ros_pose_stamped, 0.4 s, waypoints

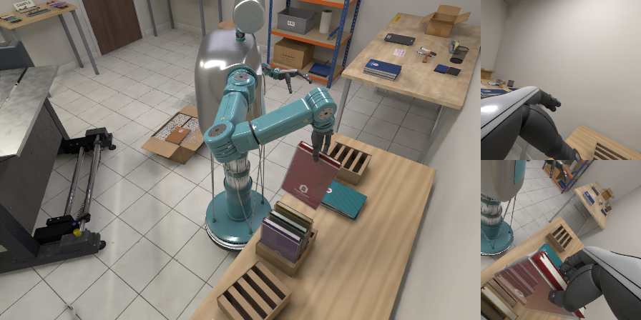R 281 -484 441, -5 -30 -95, 56 78 -28, 17, tips 15 31 124, 24 64 125, 6 64 124. L 336 207 293, 47 -78 -41, -88 -35 -33, 96, tips 15 12 123, 21 -106 124, 4 -106 125. Base. Camera 50 -1170 1093, -2 72 -70, 100 1 -2
right_pose: {position: {x: 0.2812, y: -0.4843, z: 0.4410}, orientation: {x: 0.294, y: 0.943, z: -0.153, w: 0.020}}
right_gripper: {position: 0.0175}
right_thumb: {thumb_x: 0.0150, thumb_y: 0.0313, thumb_z: 0.1239}
right_index: {index_x: 0.0238, index_y: 0.0639, index_z: 0.1249}
right_middle: {middle_x: 0.0056, middle_y: 0.0637, middle_z: 0.1245}
left_pose: {position: {x: 0.3356, y: 0.2069, z: 0.2926}, orientation: {x: 0.643, y: -0.541, z: 0.514, w: 0.176}}
left_gripper: {position: 0.0960}
left_thumb: {thumb_x: 0.0152, thumb_y: 0.0119, thumb_z: 0.1231}
left_index: {index_x: 0.0212, index_y: -0.1056, index_z: 0.1243}
left_middle: {middle_x: 0.0041, middle_y: -0.1062, middle_z: 0.1253}
base: {forward: 0.0000, left: 0.0000, turn_left: 0.000}

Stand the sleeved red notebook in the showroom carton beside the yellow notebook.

right_pose: {position: {x: 0.2774, y: -0.4893, z: 0.2995}, orientation: {x: 0.299, y: 0.942, z: -0.154, w: 0.018}}
right_gripper: {position: 0.0028}
right_thumb: {thumb_x: 0.0157, thumb_y: 0.0533, thumb_z: 0.1159}
right_index: {index_x: 0.0223, index_y: 0.0529, index_z: 0.1219}
right_middle: {middle_x: 0.0054, middle_y: 0.0531, middle_z: 0.1205}
left_pose: {position: {x: 0.3358, y: 0.2073, z: 0.2926}, orientation: {x: 0.643, y: -0.540, z: 0.514, w: 0.176}}
